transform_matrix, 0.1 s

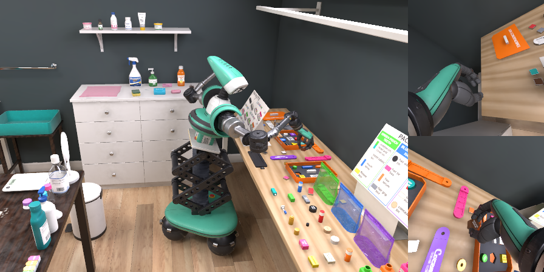R 552 -289 104, -2 2 -100, 97 -25 -2, 23, tips 15 28 124, 24 65 125, 6 67 125, -10 43 56, -22 42 51. L 299 564 206, 1 0 -100, -92 -39 -1, 22, tips 15 -29 125, 24 -65 126, 7 -66 125, -10 -40 66, -21 -39 59. Base. Camera -271 -1919 953, 12 90 -42, 99 -13 2
right matrix: 0.252 0.968 -0.017 0.552 0.968 -0.251 0.022 -0.289 0.017 -0.022 -1.000 0.104; gripper: 0.023; thumb: 0.015 0.028 0.124; index: 0.024 0.065 0.125; middle: 0.006 0.067 0.125; ring: -0.010 0.043 0.056; little: -0.022 0.042 0.051
left matrix: 0.386 -0.922 0.008 0.299 -0.922 -0.386 -0.003 0.564 0.005 -0.006 -1.000 0.206; gripper: 0.022; thumb: 0.015 -0.029 0.125; index: 0.024 -0.065 0.126; middle: 0.007 -0.066 0.125; ring: -0.010 -0.040 0.066; little: -0.021 -0.039 0.059
base: 0.000 0.000 0.000

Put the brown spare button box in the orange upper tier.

right matrix: 0.277 0.960 -0.026 0.518 0.961 -0.276 0.030 -0.352 0.022 -0.034 -0.999 0.103; gripper: 0.008; thumb: 0.016 0.040 0.121; index: 0.023 0.060 0.124; middle: 0.006 0.061 0.123; little: -0.021 0.042 0.051
left matrix: 0.386 -0.922 0.008 0.299 -0.922 -0.386 -0.001 0.564 0.004 -0.007 -1.000 0.206; index: 0.024 -0.066 0.126; little: -0.021 -0.039 0.058
